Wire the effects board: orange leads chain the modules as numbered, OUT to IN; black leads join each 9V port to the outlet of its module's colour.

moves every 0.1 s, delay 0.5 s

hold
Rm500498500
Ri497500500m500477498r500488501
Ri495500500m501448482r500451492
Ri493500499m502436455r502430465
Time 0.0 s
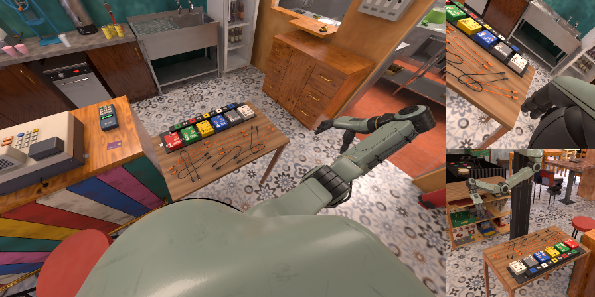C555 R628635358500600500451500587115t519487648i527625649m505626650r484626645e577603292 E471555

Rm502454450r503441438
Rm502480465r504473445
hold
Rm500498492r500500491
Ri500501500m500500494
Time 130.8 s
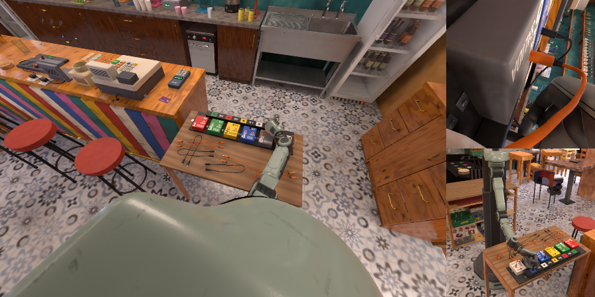C556 R592684423557539572423496563000t520544628i524568631m508554576r487551568e541646291 E538557

Rt501491500i499511499m500500507r500498507
Rt501493501i499507500m500500507r500497508
Rt501497501i500502501m500500507r500498508
Rm500499506
R499499500t500501500m500499505r500500504
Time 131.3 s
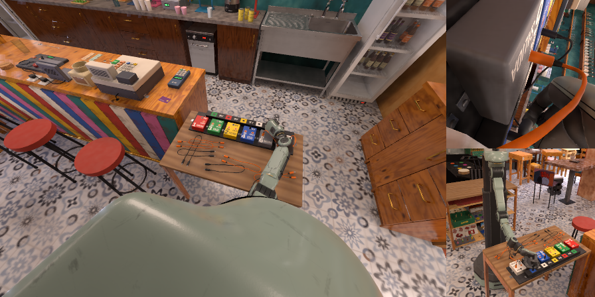C557 R592685422557539572423496563001t521542628i524571631m508554576r487551568e540646291 E538557

R498498498t500503500i500496500
R496495496t501506498i501494497m500500501r500501500
R493489494498500502500t501500500i500498499m500500501r500501500
R491482492496501504500t500499500i500499500
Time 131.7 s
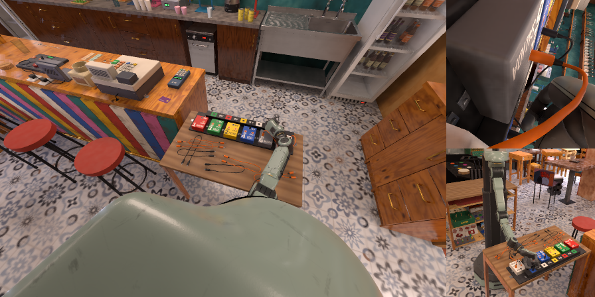C557 R592685422557539572423496563014t522534628i523580631m508553584r487548576e540646291 E538557

R492477493493502505500t500507497i501492497m500500498r500500498
R493475494490503507500t500499501i500500501m500501500r500499500
R495474494490504508500t500502500i500499500m500501500
R495477489489508509500t500497502i499505502m500500502
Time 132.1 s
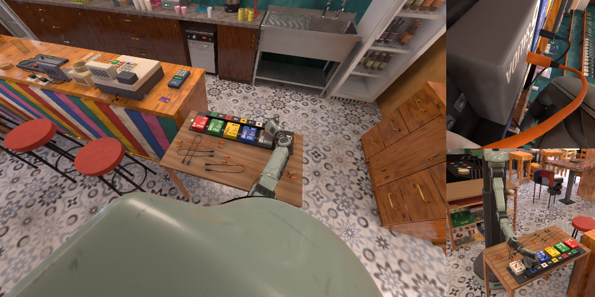C557 R591683421557539572423496563009t522536628i524576630m508552589r487548580e540647289 E538557

R494480483489512510500
R493484476490516510500
R493492467491521509500
R493499461493525508500
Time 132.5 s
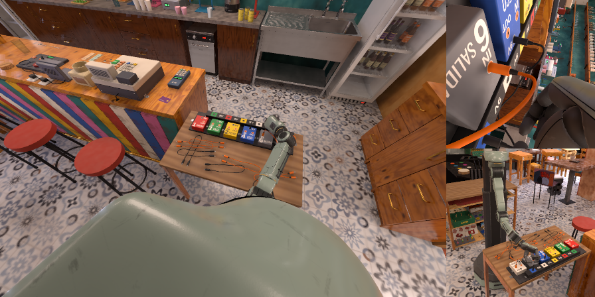C556 R588675418555551566425497566002t523540627i524571628m508552588r487549578e538648288 E538557

R493501457494527509500
R493501454494528509500
R494501453495529510500
R494502453496529510500
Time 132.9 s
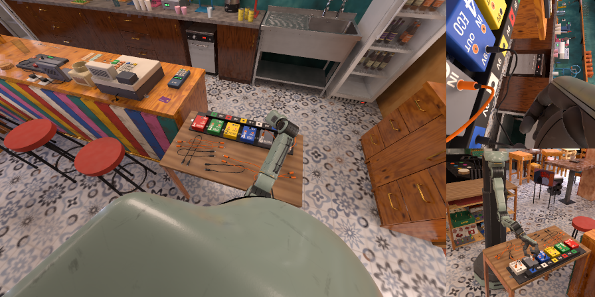C557 R585666410557568547437498578007t522537629i524575630m508552590r487548579e536649288 E538557

R494503453497529511500
R495503452498529511500
R495502452499529511500
R495502451500529511500
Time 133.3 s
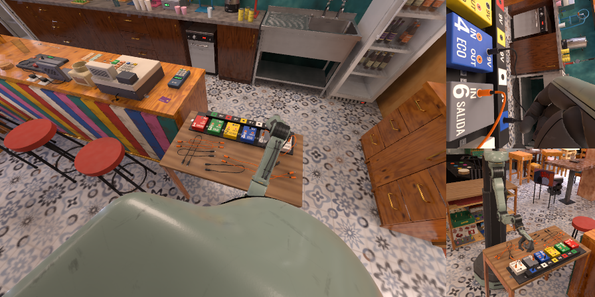C557 R583666389559579517473500596008t522537629i524576630m508552590r487548579e529654281 E538557

R496503451501528511500
R496503451502528511500
R496503451503527510500
R496502456503524509500
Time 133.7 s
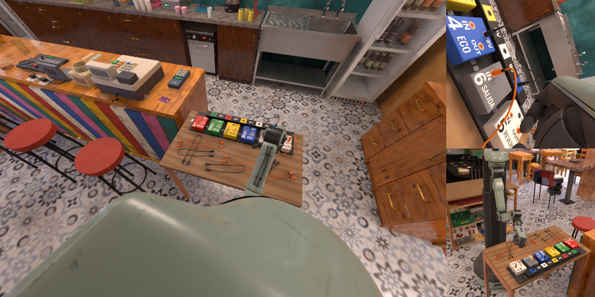C557 R580667367547588491516502599008t522537629i524576630m508552590r487548579e524657273 E538557

R497502468502518506500
R498502481501511504500
R499502492
hold
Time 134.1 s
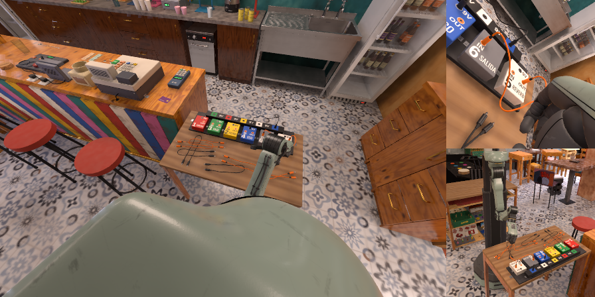C557 R577668345524595478556505583008t522537629i524576630m508552590r487548579e521660265 E538557

hold
hold
R493501502501496501500t500498500i500502500
R483503506503492502500t500497500
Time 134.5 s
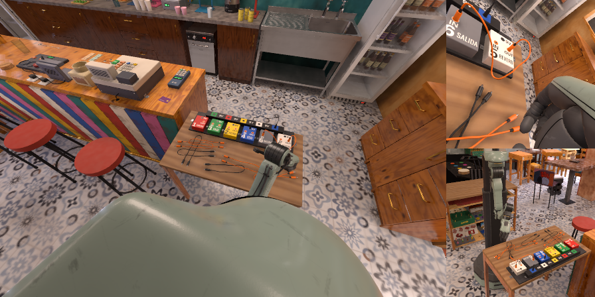C556 R576669330508597479576508564008t522537629i524576630m508552590r487548579e519661258 E538557

R471506510505486504500
R460508513506480506500t500499500
R455509515507477508500
R453510517508476509500
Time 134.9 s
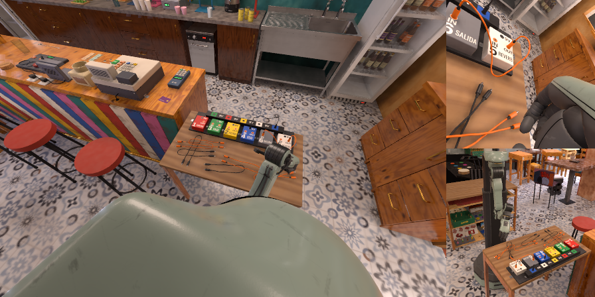C557 R575669330508597478576508564008t522537629i524576630m508552590r487548579e519661258 E538557

R452511517507476510500
R452511517506476511500
R452510518505476512500
R452510519504475512500
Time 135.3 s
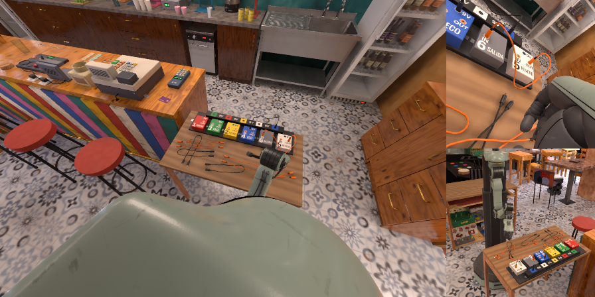C557 R563672334506599486561508579011t522535629i524578630m508552590r487548579e516662252 E538557

R452511519503476512500
R452511519502476513500
R452510520501476513500
R453510520500476512500
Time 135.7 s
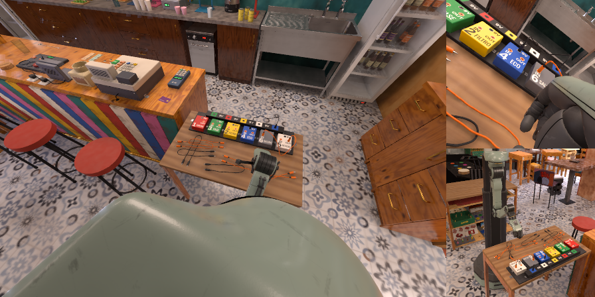C556 R542676342495600495528506596011t522535629i524578630m508552590r487548579e513662247 E538557

R454510520499477512500
R458509518498479511500
R468507514498485508500
R479504509499490506500
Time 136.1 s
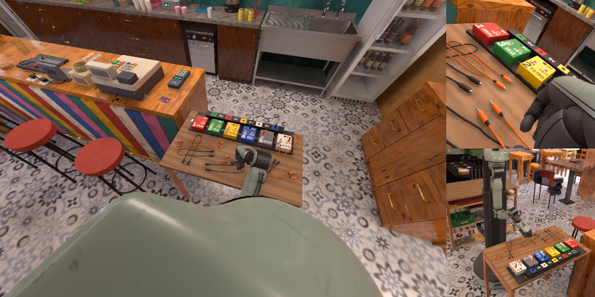C556 R520681350480598494490504599011t522535629i524578630m508552590r487548579e514662250 E538557

R490502504
hold
hold
hold
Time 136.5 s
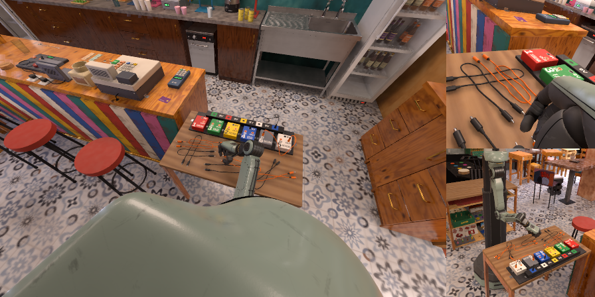C557 R499685357468593483457502590011t522535629i524578630m508552590r487548579e516660263 E538557

hold
hold
hold
hold
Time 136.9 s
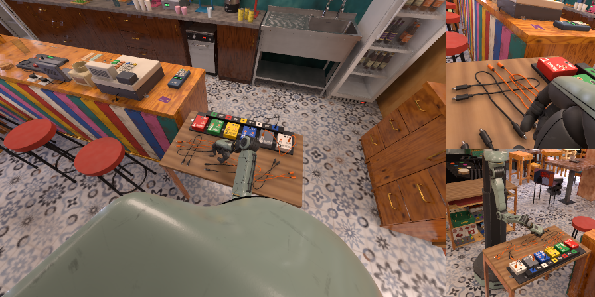C557 R494686360465591479449501586011t522535629i524578630m508552590r487548579e516659267 E538557

R501500500500499500500
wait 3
R496502498
R491506497501500499500
R485511495502499497500
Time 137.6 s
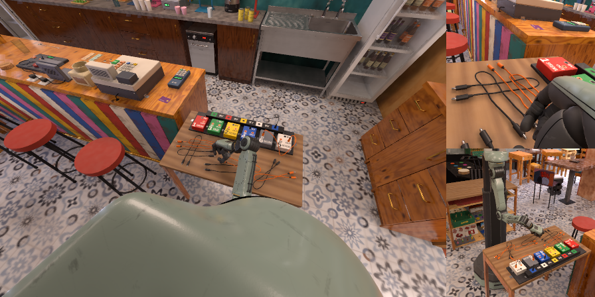C557 R494686360465591479448500586011t522535629i524578630m508552590r487548579e516659267 E538557

R480515494502499497500
R477517493502499497500
R478517493502499497500
R483516494502499497500
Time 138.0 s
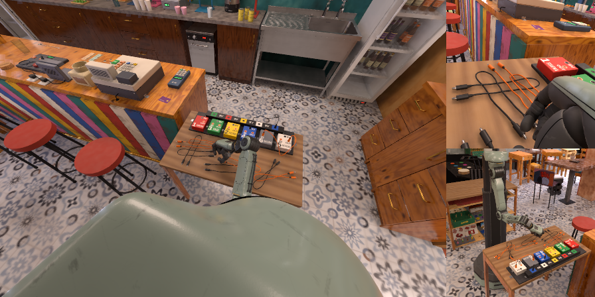C557 R493687359465591479448500586011t522535629i524578630m508552590r487548579e516660267 E538557

R489514496
R495513498501500500500
R499511499
R500507500
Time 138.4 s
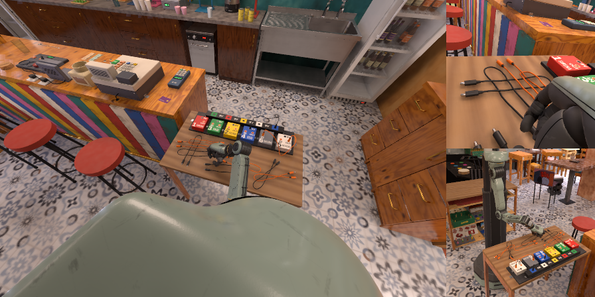C557 R485693357470593480447500585011t522535629i524578630m508552590r487548579e514661262 E538557

R500504501
hold
hold
hold
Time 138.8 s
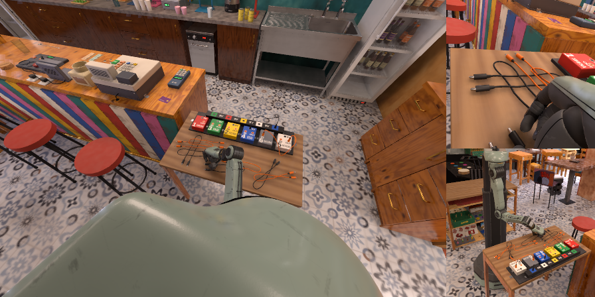C557 R480700355473594482446500584011t522535629i524578630m508552590r487548579e512661258 E538557

hold
Rt500503500i500497500
Rt500505500i500495500
hold
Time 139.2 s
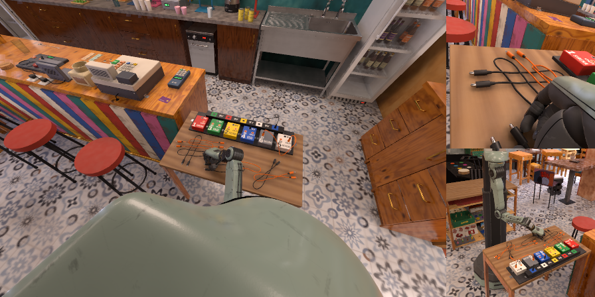C557 R480702355472594482446500584011t522535629i524578630m508552590r487548579e512661257 E538557

Ri501495500
Ri501495500
Rt500501500i501495500
Rt500497500i499500500
